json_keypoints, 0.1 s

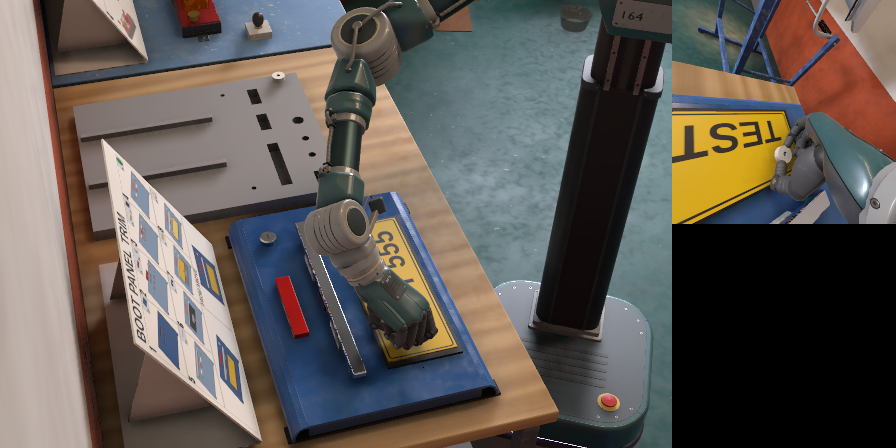R 571 -278 46, 3 0 -100, 20 98 0, 11, tips 17 27 106, 18 63 108, 7 43 73, -10 40 66, -21 39 59. Base. Camera 1623 -112 1271, -71 -18 -68, -26 97 1
{"arm": {"points": [567.2, -277.4, 165.8, 568.0, -293.2, 45.8, 574.2, -262.4, 45.9], "thumb": [17.4, 26.8, 105.9], "index": [18.0, 63.3, 107.5], "middle": [6.7, 43.2, 73.2], "ring": [-9.5, 40.1, 65.6], "little": [-21.4, 39.1, 58.8]}, "base": [0.0, 0.0, 0.000]}

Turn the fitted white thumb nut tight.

{"arm": {"points": [566.9, -278.0, 166.2, 568.8, -288.3, 46.2, 572.7, -268.7, 46.3], "thumb": [19.4, 49.8, 94.9], "index": [22.0, 42.2, 94.5], "middle": [6.6, 43.2, 70.6], "ring": [-9.5, 40.1, 63.1], "little": [-20.3, 38.8, 56.2]}, "base": [-0.1, 0.1, 0.000]}
